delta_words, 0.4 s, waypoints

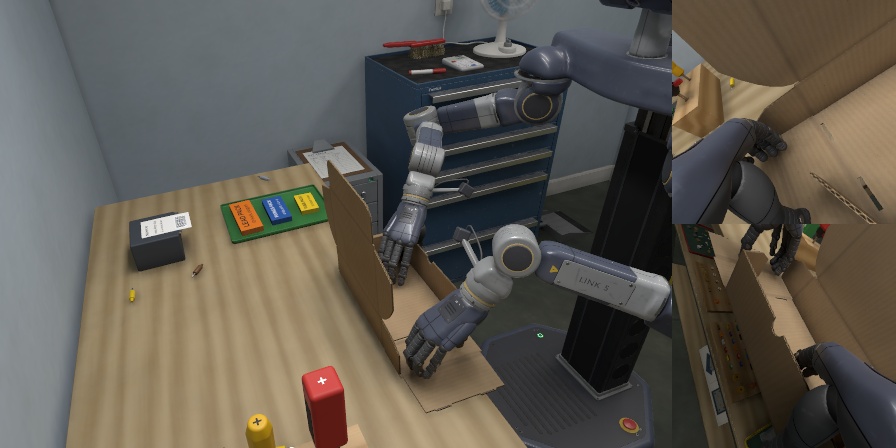R 125 666 849, -3 100 -3, -49 -4 -87, 96, tips 15 -12 123, 21 105 124, 3 107 125, -13 106 122, -28 105 102. L 141 650 586, 4 99 12, 94 -7 33, 72, tips 16 -4 124, 21 -91 125, 4 -90 125, -12 -91 122, -27 -89 109. Base. Camera 1480, -3 54 84, 100 6 0

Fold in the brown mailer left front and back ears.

R right 2 down 9 away 1 tipaway 2 ccw 1 tipright 1t500500500i500500500m502492502l500499501 L left 39 up 1 near 34 tipaway 6 cw 1 tipright 5 open 1t500500500i500501500m500500500r500500500l499497499
